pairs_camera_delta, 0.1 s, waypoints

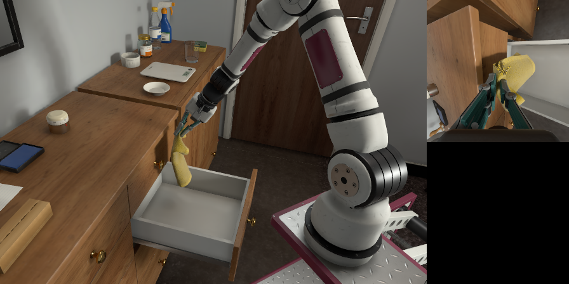R -108 -38 1088, -57 60 56, 78 61 15, 7. Camera 1406, 7 -83 -56

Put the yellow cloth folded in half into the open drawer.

position x=-5 y=+52 z=+34 rotation rx=+0.0 ry=-0.8 rz=+0.3 grip=-2
